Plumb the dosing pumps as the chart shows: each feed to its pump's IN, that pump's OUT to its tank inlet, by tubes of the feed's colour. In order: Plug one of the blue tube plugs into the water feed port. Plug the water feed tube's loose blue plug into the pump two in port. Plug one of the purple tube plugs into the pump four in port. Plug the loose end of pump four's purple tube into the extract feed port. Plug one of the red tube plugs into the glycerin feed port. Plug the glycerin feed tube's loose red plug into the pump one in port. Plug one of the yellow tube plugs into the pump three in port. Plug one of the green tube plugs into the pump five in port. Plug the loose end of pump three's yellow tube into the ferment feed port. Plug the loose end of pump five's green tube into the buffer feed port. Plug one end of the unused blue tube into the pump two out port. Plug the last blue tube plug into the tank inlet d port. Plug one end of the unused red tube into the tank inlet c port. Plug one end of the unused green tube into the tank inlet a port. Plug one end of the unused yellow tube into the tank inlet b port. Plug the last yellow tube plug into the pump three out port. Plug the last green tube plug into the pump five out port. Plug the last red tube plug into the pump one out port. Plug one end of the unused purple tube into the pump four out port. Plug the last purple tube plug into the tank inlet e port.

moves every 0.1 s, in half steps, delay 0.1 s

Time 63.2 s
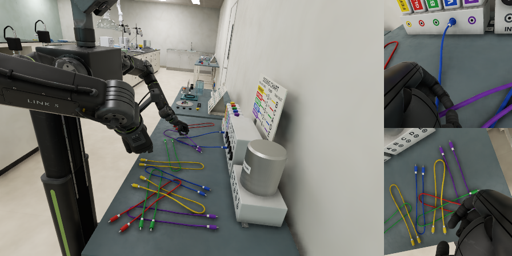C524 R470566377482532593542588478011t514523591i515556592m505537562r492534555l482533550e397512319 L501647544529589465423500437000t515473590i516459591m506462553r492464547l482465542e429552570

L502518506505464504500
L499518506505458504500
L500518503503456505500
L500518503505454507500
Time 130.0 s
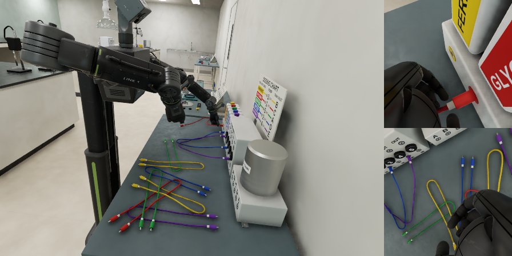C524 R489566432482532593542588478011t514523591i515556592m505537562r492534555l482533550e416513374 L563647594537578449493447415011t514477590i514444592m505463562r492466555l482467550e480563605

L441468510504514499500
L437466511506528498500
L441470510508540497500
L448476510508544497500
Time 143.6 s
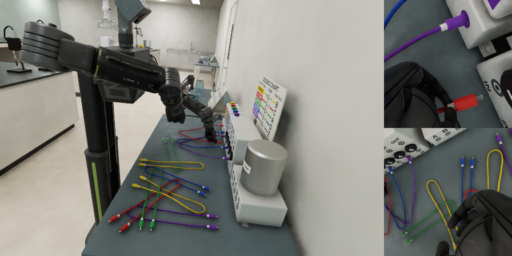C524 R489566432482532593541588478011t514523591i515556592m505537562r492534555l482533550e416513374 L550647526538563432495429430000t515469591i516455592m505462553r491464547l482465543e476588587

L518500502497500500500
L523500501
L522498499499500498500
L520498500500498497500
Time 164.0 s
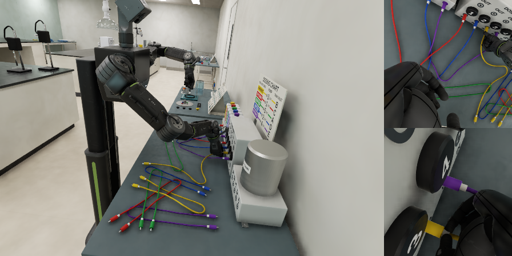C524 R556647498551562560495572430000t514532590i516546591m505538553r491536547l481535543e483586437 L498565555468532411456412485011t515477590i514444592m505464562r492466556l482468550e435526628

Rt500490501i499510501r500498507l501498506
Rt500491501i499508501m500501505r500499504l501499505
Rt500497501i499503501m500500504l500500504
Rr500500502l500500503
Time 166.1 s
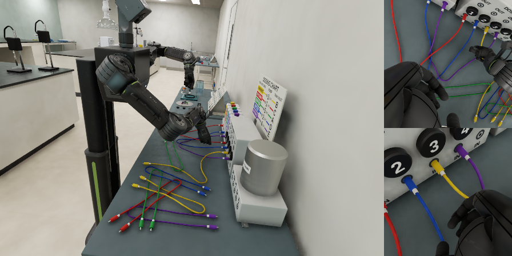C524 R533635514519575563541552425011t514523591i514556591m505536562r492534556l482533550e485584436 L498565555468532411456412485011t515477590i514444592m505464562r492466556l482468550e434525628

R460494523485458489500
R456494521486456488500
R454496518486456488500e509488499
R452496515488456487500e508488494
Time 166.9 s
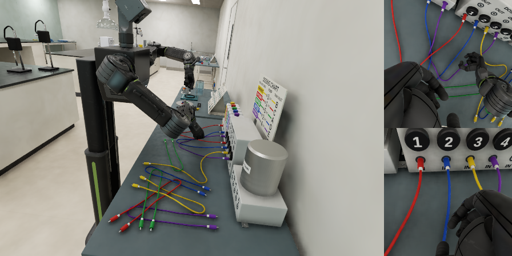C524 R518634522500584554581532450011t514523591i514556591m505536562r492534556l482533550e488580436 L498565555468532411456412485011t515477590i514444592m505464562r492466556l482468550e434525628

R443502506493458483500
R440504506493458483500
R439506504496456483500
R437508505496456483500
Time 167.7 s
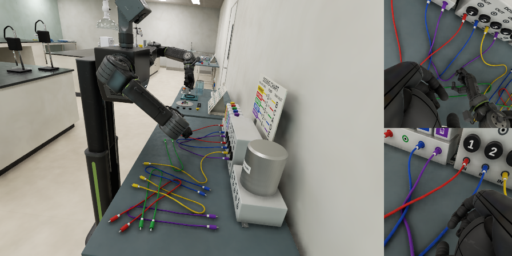C524 R498637524493589546599510496011t514523591i514556591m505536562r492534556l482533550e487580431 L498565555468532411456412485011t515477590i514444592m505464562r492466556l482468550e434525628

R437536511502468486500e486520505
R445542512502478489500
R460540513501488494500
R477534512e478530511
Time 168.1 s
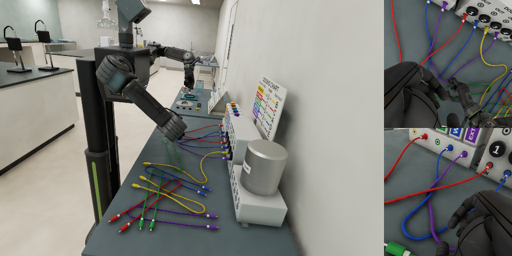C524 R487642526492589545599501517011t514523591i514556591m505536562r492534556l482533550e485583432 L498565555468532411456412484011t515477590i514444592m505464562r492466556l482468550e434525628

R489520508
hold
hold
R499500498
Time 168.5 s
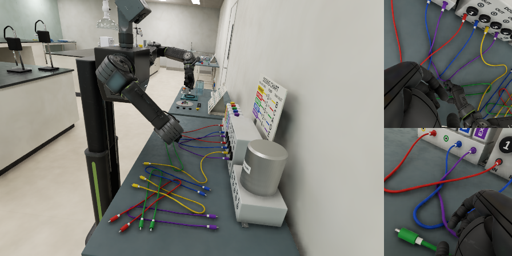C524 R484647528491589544598500519011t514523591i514556591m505536562r492534556l482533550e482587433 L498565555468532411456412484011t515477590i514444592m505464562r492466556l482468550e435526628

hold
hold
R496506508
R493512517
R490520527500498500500
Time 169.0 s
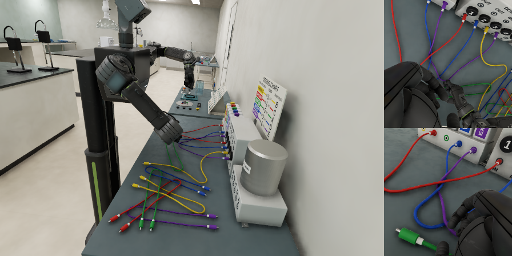C524 R484648529491589544598500519011t514523591i514556591m505536562r492534556l482533550e482587434 L498565555468532411456412484011t515477590i514444592m505464562r492466556l482468550e434525628

R488526531
R489528530
R490528524
R493526515
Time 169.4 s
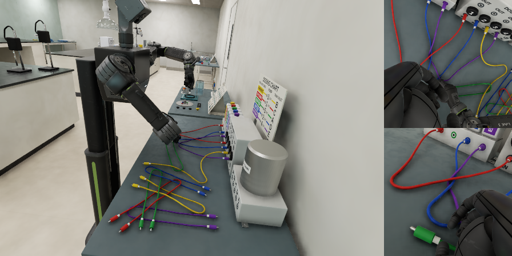C524 R482652534491589544598500520011t514523591i514556591m505536562r492534556l482533550e480590439 L498565555468532411456412484011t515477590i514444592m505464562r492466556l482468550e434525628

R496524505t500502500i500498500
R497518500t500502499
R499514498t500506498i501495498m500500498r500500498l500500498
Rt500500499i500499500m499500500r499500500l501500500
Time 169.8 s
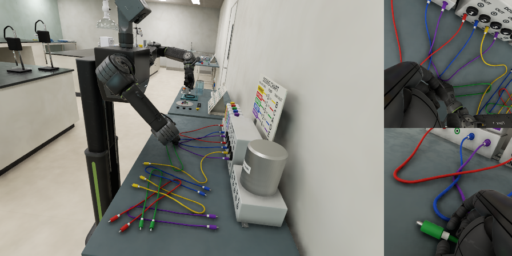C524 R482656535491589544598500520008t514524590i515554591m505536562r492534556l482533550e478592441 L498565555468532411456412484011t515477590i514444592m505464562r492466556l482468550e435526628

Rt501504498i501495498m500500499r500500499l500500499
R496502498t500499501i500500501m500500501r500500501l500500501
Rt500502501i500496501
R496502498501500502500t500502502
Rt500503501
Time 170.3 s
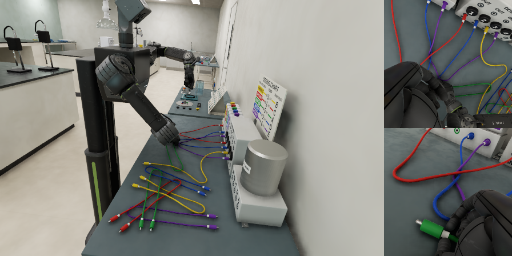C524 R482657535491589544598500520005t515527590i515553592m505536562r492534555l482533550e478593441 L498565555468532411456412484011t515477590i514444592m505464562r492466556l482468550e435526628

Rt500503500i500500499
Rt500503500i500500499
Rt500503500
Rt500503500
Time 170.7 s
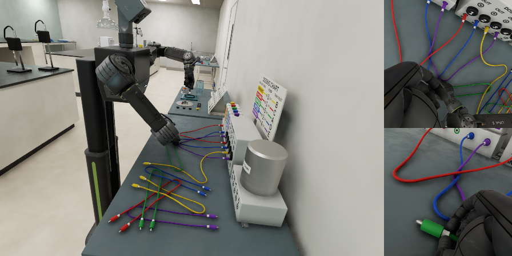C524 R482657535491589545598500520001t515531591i515553591m505536562r492534555l482533550e477593441 L498565555468532411456412484011t515477590i514444592m505464562r492466556l482468550e435526628

Rt500503500i499500500
Rt500503500i499500500
Rt500503500i500500501
Rt500503500i500500501
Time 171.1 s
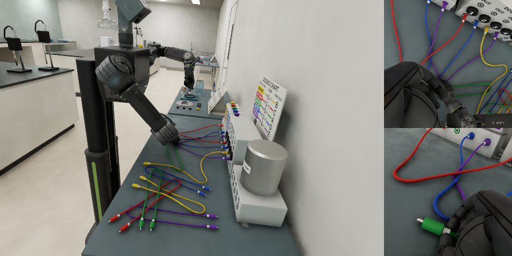C524 R482657535491589545598500520000t515534591i515553591m505536562r492534555l482533550e477593441 L498565555468532411456412484011t515477590i514444592m505464562r492466556l482468550e435526628

Rt500503500i500500501
Rt500503500i500500499
Rt500504500
Rt500504500
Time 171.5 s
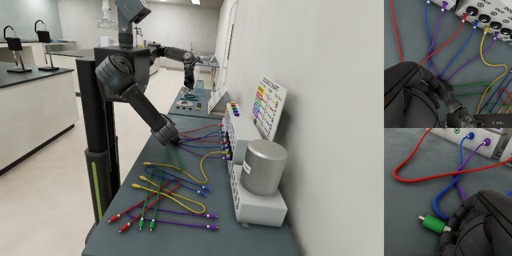C524 R482657535491589545598500520000t515537591i515554592m505536562r492534556l482533550e477593441 L497565555468532411456412484011t515477590i514444592m505464562r492466556l482468550e435526628

Rt500502498i500496499
Rt501506495i501491497m500500498r500500498l501500498
Rt502510492i502487494m500500497
Rr500500497
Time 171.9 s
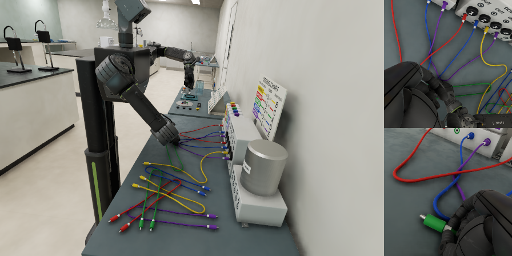C524 R482657535491589545598500520000t515538590i515553591m505536561r492534555l482533549e477593441 L498565555468532411456412484011t515477590i514444592m505464562r492466556l482468550e435526628

Rt502510493m500500497l501500498
Ri502489495r500500498
Rm500500497r500500498l500500498
R496500498r500500498l500500498
R496492498m500500497r500500498
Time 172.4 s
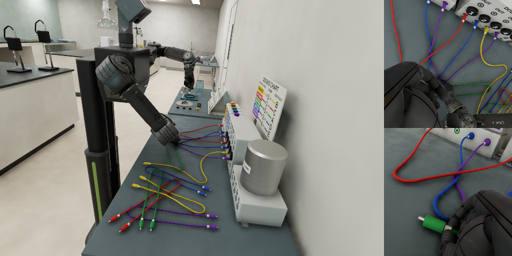C524 R482657535491589545598500520000t515539590i515552591m505536557r492533552l483533547e478593441 L498565555468532411456412485011t515477590i514444592m505464562r492466556l482468550e435526628

R496480498r500500498l500500498
R496466498m500500498r500500498
R498454497t501507496i501492497m500501498r500501498l500501498
R499446498t501504498i501495499
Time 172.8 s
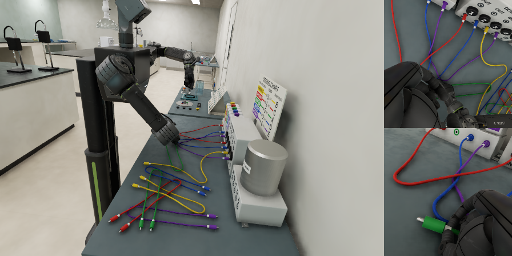C524 R482654535491589545598500520000t515538590i515552591m505536554r492533550l482533545e478592440 L498565555468532411456412485011t515477590i514444592m505464562r492466556l482468550e435526628

R499452498r500501499
R497470500l500501499
Rr499501499
hold
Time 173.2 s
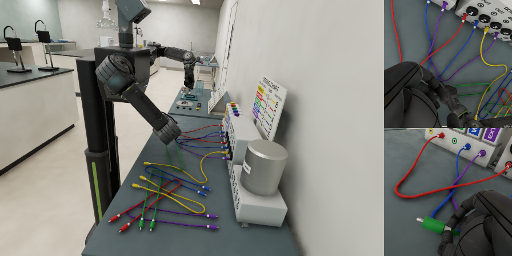C524 R482646535491589545598500520000t515538590i515552591m505537553r492534548l482534543e480590439 L498565555468532411456412485011t515477590i514444592m505464562r492466556l482468550e435526628

Rl500501500
R499498498r500501499
R500494497
R508476494
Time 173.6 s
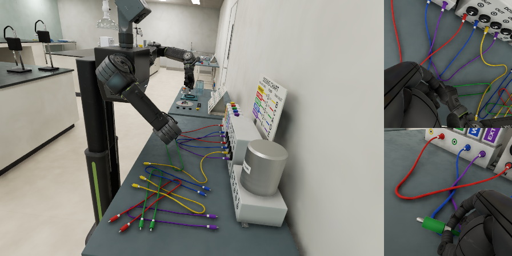C524 R482646535491589545598500520000t515538590i515552591m505537553r491535547l482535543e480590439 L498565555468532411456412484011t515477590i514444592m505464562r492466556l482468550e435526628

R520456490500502500500e523474491
R540448481499514506500e526468489
R557450474498526511500e524470485
R567460467497536517500e517478486
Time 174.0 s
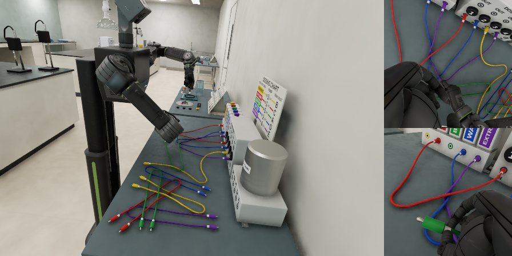C524 R485640534491589545598501518000t515538590i515552591m505537553r491536547l482535543e483587438 L498565555468532411456412485011t515477590i514444592m505464562r492466556l482468550e435526628

R570470465497542517500e510484486
R568480461498544518500e506488488
R565486461500544517500
R563490460501544519500
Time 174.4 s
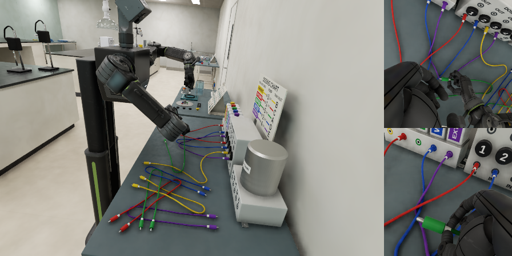C524 R497635528492589545599511495000t515538590i515552591m505537553r491536547l482535543e485583435 L498565555468532411456412485011t515477590i514444592m505464562r492466556l482468550e434525628

R561492459503544518500e504494488
R557494457503542518500e513480488
R555496456504542517500e523464488
R551498454506542518500e528454487
